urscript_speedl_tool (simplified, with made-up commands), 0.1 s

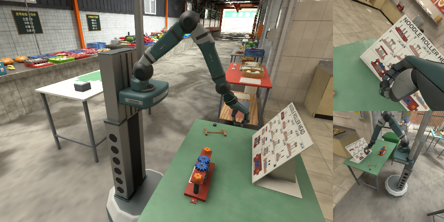R 408 505 886, 0 100 1, 97 0 -25, 16, tips 15 31 124, 24 62 125, 6 62 126. Base. Camera 652, 0 44 90, 100 -1 0

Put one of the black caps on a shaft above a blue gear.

speedl(in_tool([-0.233, -0.086, 0.005, 0.06, -0.02, 0.42]), a=5)
rq_move(251)
set_thumb([0.000, 0.000, 0.000])
set_index([0.000, 0.000, 0.000])
set_middle([0.000, 0.000, 0.000])
set_base([0.000, 0.000, 0.00])
